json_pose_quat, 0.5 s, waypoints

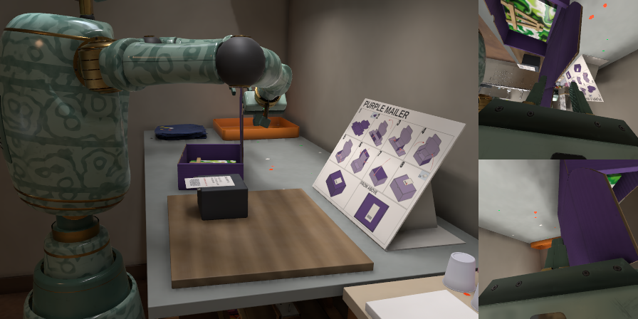R 504 -137 1021, 20 73 -65, -96 27 0, 0. L 567 78 1085, -15 -74 -65, 97 -24 4, 45. Base. Camera -115 -1203 1237, 45 85 -26, 89 -46 1
{"right": {"position": [0.504, -0.137, 1.021], "rotation": [0.334, -0.547, 0.724, 0.255], "gripper": 0.000}, "left": {"position": [0.567, 0.078, 1.085], "rotation": [0.274, 0.720, 0.554, -0.315], "gripper": 0.045}, "base": [0.000, 0.000, 0.000]}

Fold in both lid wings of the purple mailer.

{"right": {"rotation": [0.338, -0.545, 0.725, 0.252]}, "left": {"position": [0.626, 0.121, 1.064], "rotation": [0.362, 0.679, 0.592, -0.240], "gripper": 0.058}, "base": [0.000, 0.000, 0.001]}
